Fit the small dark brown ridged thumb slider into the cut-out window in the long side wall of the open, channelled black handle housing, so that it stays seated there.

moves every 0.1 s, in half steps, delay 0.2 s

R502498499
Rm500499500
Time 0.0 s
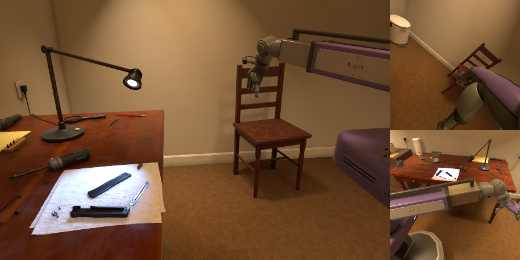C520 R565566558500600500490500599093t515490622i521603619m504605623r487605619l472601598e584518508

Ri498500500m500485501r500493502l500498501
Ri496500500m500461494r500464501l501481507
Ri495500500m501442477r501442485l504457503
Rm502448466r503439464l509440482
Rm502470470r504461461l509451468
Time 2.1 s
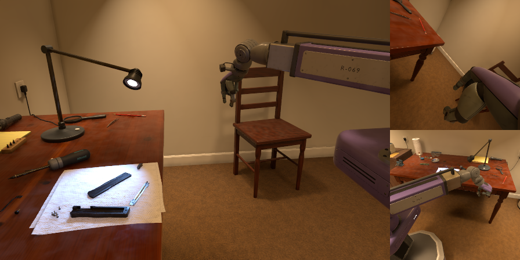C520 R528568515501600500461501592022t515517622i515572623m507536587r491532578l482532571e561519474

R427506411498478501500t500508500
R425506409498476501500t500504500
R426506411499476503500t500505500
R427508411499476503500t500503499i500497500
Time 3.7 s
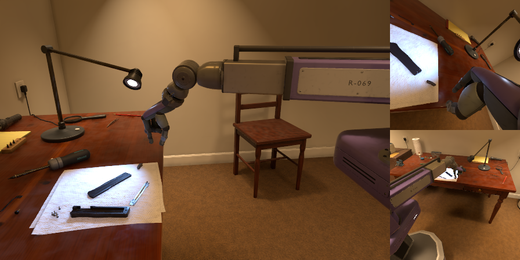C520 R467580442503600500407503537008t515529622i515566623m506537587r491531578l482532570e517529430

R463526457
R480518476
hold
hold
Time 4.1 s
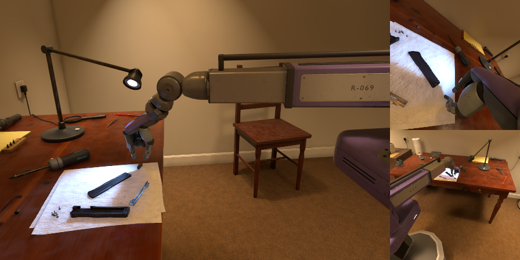C520 R458586432503600500403503526008t515529622i515566623m506537587r491531578l482532570e510533424

hold
hold
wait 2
R503496501
hold
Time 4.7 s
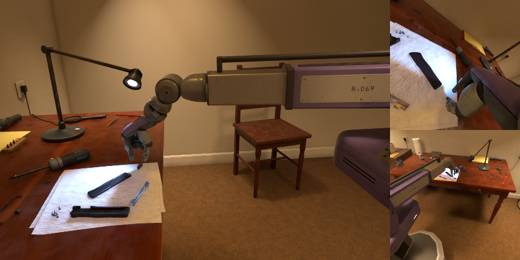C520 R458586432503600499403503526008t515529622i515566623m506537587r491531578l482532570e510534424

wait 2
R503498501t500504500i500498500
R502500506t500505499i500497500m500499500r500500499
R501502508t500508498i501493499m500498496r500499496l501500498
R502506510t500501500i500499500m500499500r500500499l501500500
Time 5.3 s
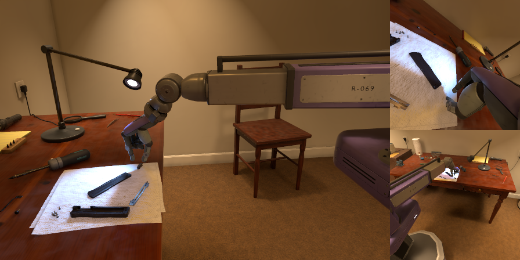C520 R458586433503600499404503526003t515532622i515564622m506536587r491531578l482532570e510534425

R502506510i500499500m500500501
R503506507i500502500m500501502r500500501
R503506507r500500501
R502508506
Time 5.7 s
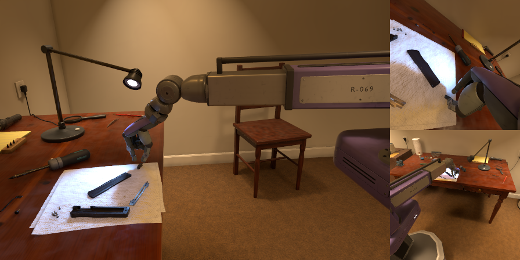C520 R458588434503600499403503526001t515533622i516562622m506536587r492531578l482532570e510535426

R502508506
R501508504i500499500
R501508504
R501508502
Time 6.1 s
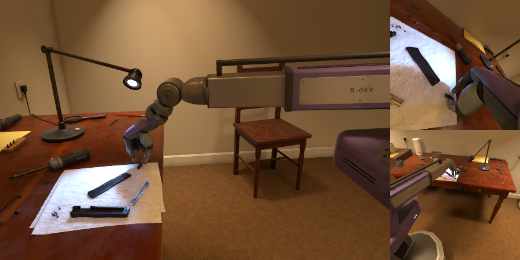C520 R459589435503600499403503526002t515533622i516563622m506536587r492531578l482532570e510537427

R503508501i500501500
R503506501i500501500
R502504499
R500502500
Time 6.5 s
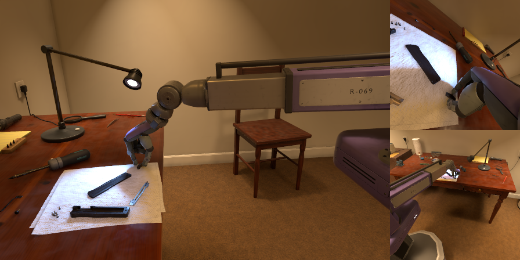C520 R459591435503600499403503526002t515533622i516563622m506536587r492531578l482532570e510538427

R500502500i500499500
R501502502
R503502501
R502498499i500501500
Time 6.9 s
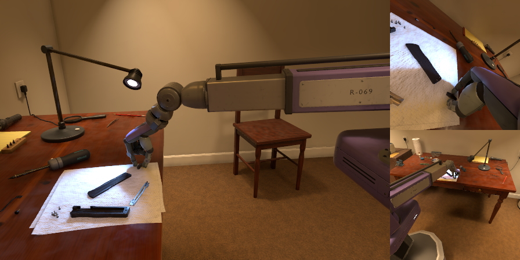C520 R458592435503600499403503526002t515533622i516562622m506536587r492531578l482532570e510539427

Ri500501500
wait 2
Ri500499500
hold
R503498501t500502500i499505501
Rt500505500i499502501
Rt500505500i499500500
Rt500505500i501496500
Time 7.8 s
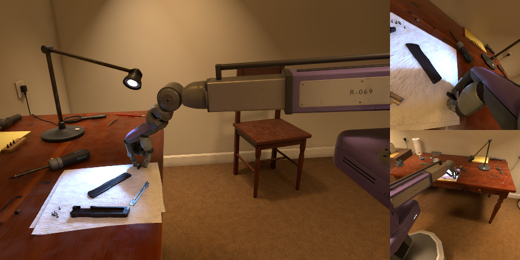C520 R459592435503600499403503526001t515535622i515565623m506536587r492531578l482532570e510539427

Rt500505500i501495500
Rt500505500i501495499
Rt500505499i501495499
Rt500506499
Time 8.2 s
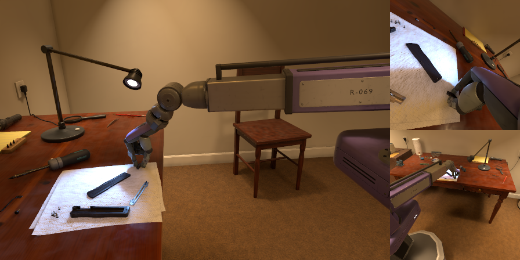C520 R459592435503600499403503526000t515539623i516560622m506537587r492531578l482532570e510539427

Rt500504498i500499500r500500499
Rt500508497i500496499m500498496r500499496l501500498
Ri500495499l501499496
Rm500498496r500499496
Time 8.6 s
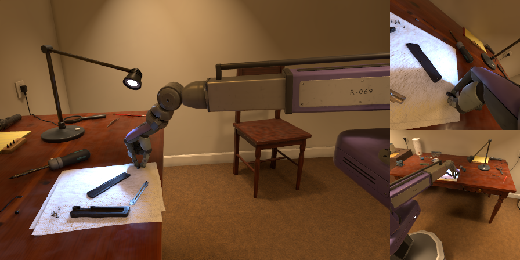C520 R459592435503600499403503526000t515540622i516559622m506536586r492531577l482532569e510539427

Rm500498496r500499496l501499496
Rt501508497i501495499m500498496r500499496l501500497
Ri501495499m500498496r500499496l501500497
Rm500498496r500499496l501500498
hold
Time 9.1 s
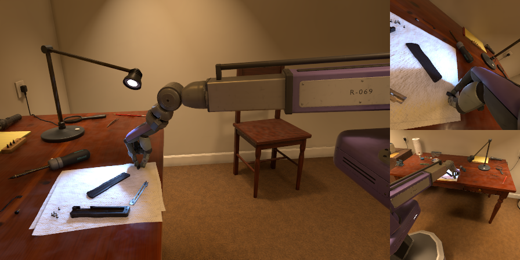C520 R459592435503600499403503526000t515540622i516559622m506535583r492530572l483531564e510539427

Rm501499496r500500497l501500499
R501496502
R501494502m501499496
R500488500
R502480499
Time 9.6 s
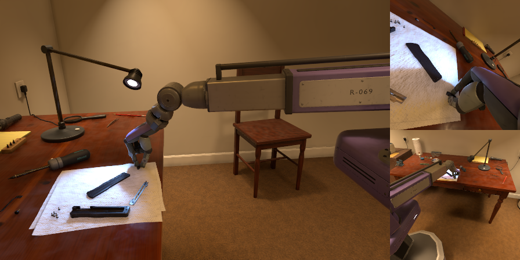C520 R459592436503600499403503526000t515540622i517559622m507534579r492529569l483530561e510539427

R502476499
R503476501
R503482501
hold
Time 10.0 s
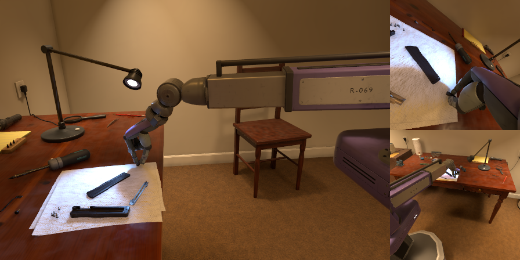C520 R459588435503600499403503526000t515540622i517559622m507534578r492529569l483530561e510535427

hold
R500498500
hold
hold
hold
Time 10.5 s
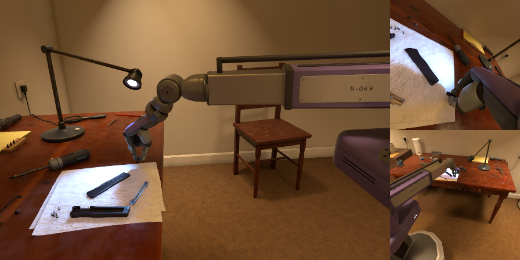C520 R458587435503600499403503526000t515540622i517559622m507534578r492529569l483530561e510534427

R499494477500498494500
R498492451499496487500
R493490429499494481500
R493492423497494477500
R492490417497494475500
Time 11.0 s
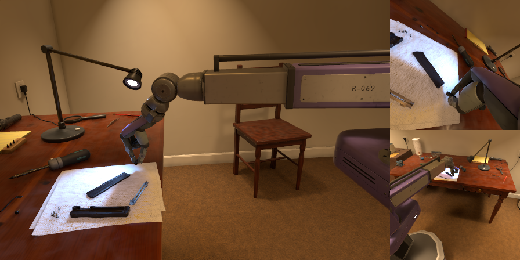C520 R458586427510599499403510524000t515540622i517559622m507534578r492529569l483530561e506532421

R492490417497494475500
R492492415497494475500
R492494415496494474500
R492496417496492474500
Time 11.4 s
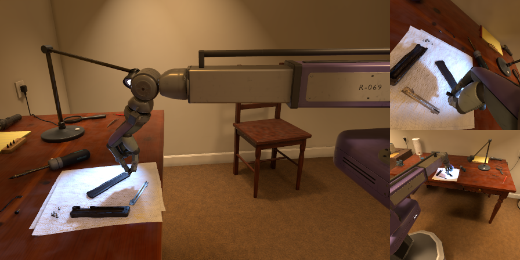C520 R456584410528596498406528519000t515540622i517559622m507534578r492529569l483530561e495528408

R492498417497492471500
R491500419496492467500
R491504424495492465500
R492508437495492465500
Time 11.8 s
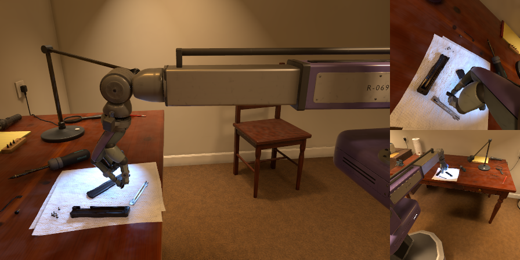C520 R455584392547588498413547514000t515540622i517559622m507534578r492529569l483530561e482526394

R493512451496492467500
R496516469497492475500
R498516486498496486500
R500510496
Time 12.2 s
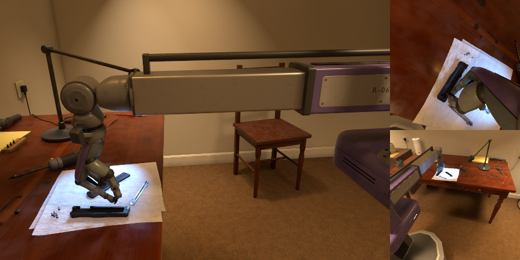C520 R454587381566575499425566507000t515540622i517559622m507534578r492529569l483530561e468529386

R502502499499500498500
hold
hold
hold
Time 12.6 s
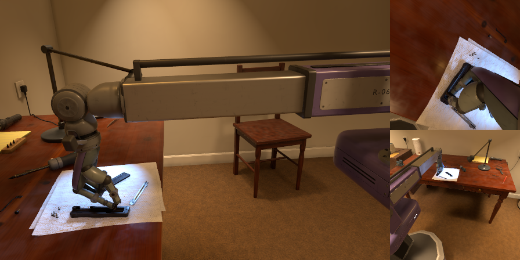C520 R454588381568574499427568507000t515540622i517559622m507534578r492529569l483530561e467531385

R500502500
R500508500
R500508500
R501504502t500506498i500496499m500499498
Rt500502500i500499500m500500499r500500499
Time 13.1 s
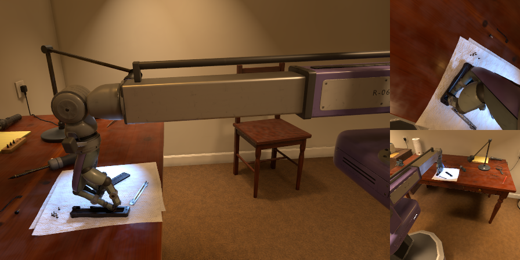C520 R454589380568574499427568507000t515540622i517559622m507534578r492529569l483530561e466532385

Rt500499500i500501500m500500501r500501500l501500500
Rm500500501r499500500l499500500
Rt500499499i500501500r500499500l499500500
Ri500501500r500499500l500500501
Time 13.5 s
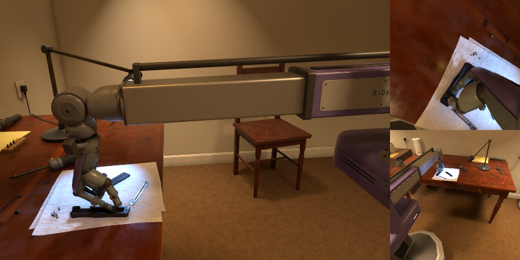C520 R454589381568574499427568507000t515538623i516560622m507534578r492530569l483530561e466532385

Rt500497500i500503501l501500500
Rt500496500i499504500
Rt500495500m500501502r500501502l500501502
hold
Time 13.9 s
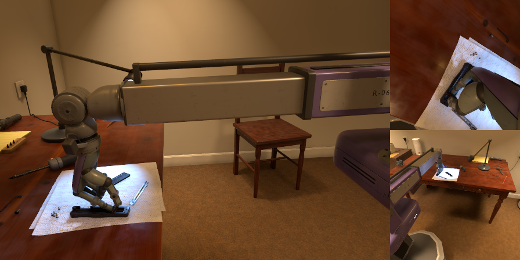C520 R454589381568574499427568507000t515536622i516562622m507534578r492529570l483530561e466532385

hold
R500498500i500503500m500500501
R496498501501500502500
R492496501500500504500i500504500
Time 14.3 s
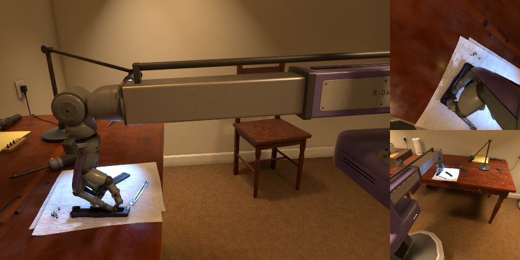C520 R454589380568574499427568507001t515533622i516562622m507535580r492530572l482531563e466532385

R492494501500500506500
R494496500
R498496501501500504500i500503500
R498494501500500506500
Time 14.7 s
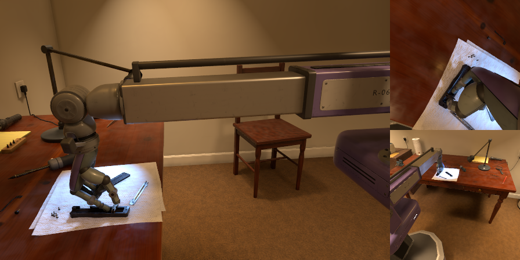C520 R452589380565576499425565507002t515533622i516564623m507535581r492530572l482531563e466532385

R500488500499500509500
R503486501497500519500i500499500r500500501l500500501
R505486502491500527500i500497500m500501503r499501503l500500504
R508486503490500534500m499501504r499501505l500501505
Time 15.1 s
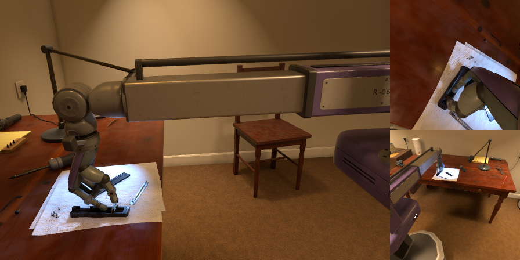C520 R451587380560580499420560507003t515533622i516566623m507535581r492530572l482531563e470530385

R508488503489502537500i500498500m499501505r499501503l500500504
R510490503489502537500r500501503l500501504
R512494502488502535500m500501502
R513496501489500537500
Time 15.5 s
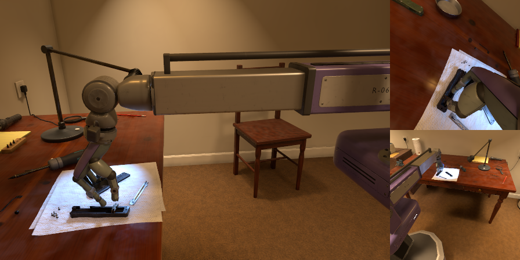C520 R452586380535593492407536503002t515532622i516563622m506536586r491531577l482532569e484528389

R513496501489500537500
R516498502489500537500
R516500502490502534500
R515500500490502530500l500500501
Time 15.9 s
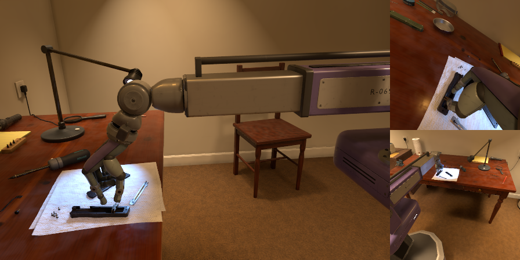C520 R454585380510598484401511502002t515532622i516563622m506536586r492531578l482532570e500532393

R512500502493502525500
R507500501495500515500
hold
hold
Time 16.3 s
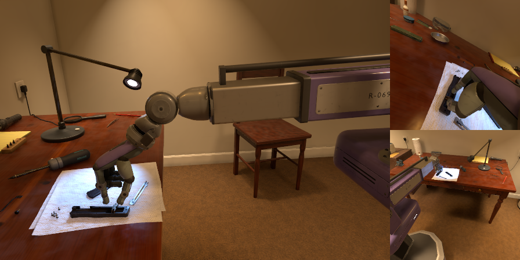C520 R455586380496598480400497502002t515532622i516563622m506536586r492531578l482532570e510536394

hold
R501502504501502502500t500502500i500498500
R501508504t500504499i500496499
R501512504499504503500t501508498i501492499m500498496r500499496l501500497
R501512504500504504500t500501500i500499500m500500501r499500500l500501500
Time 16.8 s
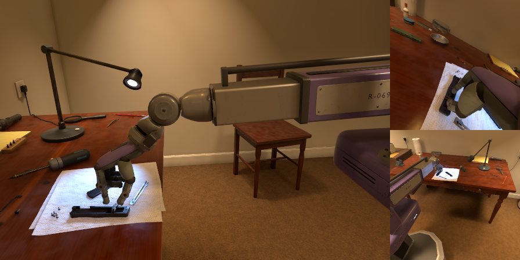C520 R455586380495598480400496503001t515533622i516562622m506536586r492531578l482532570e511538394

R501512504t500503499i500497499m500500499r500499499l501500500
R501510502t499496501i499504501m500501502r500500502l500501502
R501508502
R501506502
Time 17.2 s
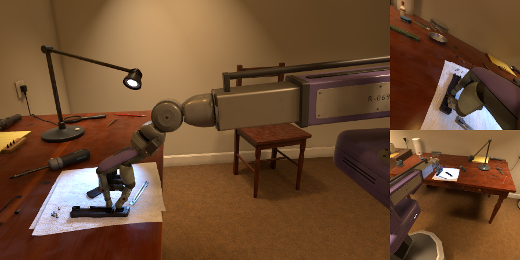C520 R455589381493598480400494505000t516537621i516558621m506536585r491531577l482532569e511540394

Rm500500501
hold
Rt500503500i500497499
Rt500505500i501495499
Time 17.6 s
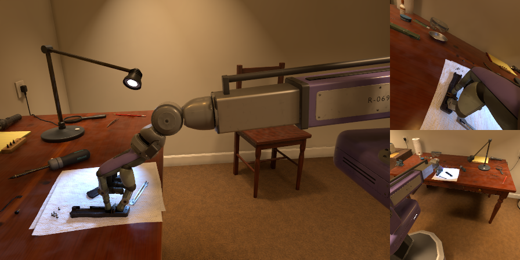C520 R455590381493598480400494505000t515534622i516561622m506536587r491531579l482533570e511541394

Ri500497499
Rt500500499i499508501
Rt501504498i500503501m500500498r500500498l501499499
Rt501506497i500499500m500498496r500499496l501499496
Rm500498496r500499496l502499496
